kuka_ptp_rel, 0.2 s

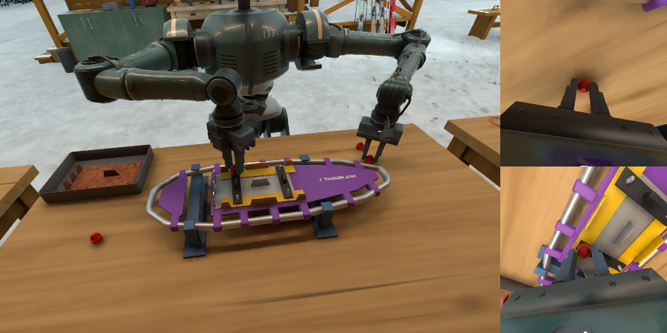R joints 93 29 -91 103 -87 90 -60, 434 -78 107, 0 1 -100, 72 69 0, 28. L joints 70 81 -82 122 81 -82 5, 350 349 22, -1 0 -100, -60 -80 1, 23. Torso joints 342. Base. Camera 917 -69 501, -77 5 -64, 10 99 -4

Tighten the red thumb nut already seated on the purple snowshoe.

R: PTP_REL {A1 -0.60, A2 -0.04, A3 0.76, A4 -0.10, A5 -0.34, A6 0.63, A7 -24.01}
L: GRIP(0.1)
